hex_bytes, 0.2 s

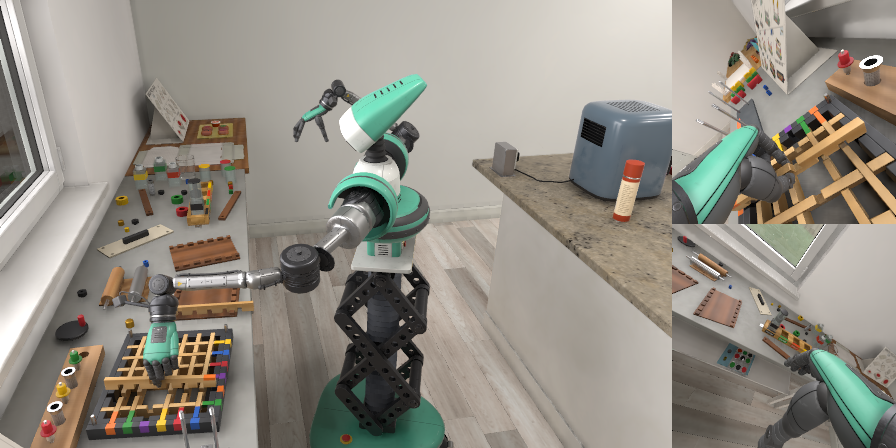R -100 631 2024, -1 100 0, -100 -1 2, 96, tips 15 -12 123, 21 106 124, 4 106 125, -13 107 122, -28 104 102. L -423 888 967, 0 100 -1, -9 1 100, 0, tips 15 -35 124, 16 -57 126, 7 -45 63, -10 -42 56, -22 -42 51. Base. Camera 962, 0 44 90, 100 1 0

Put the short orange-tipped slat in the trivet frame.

8008008008008008000008008008008008008008008008008008008008008008008057E98477EC7B17D3FFF800800800800800800800800800800800800800800800800800800
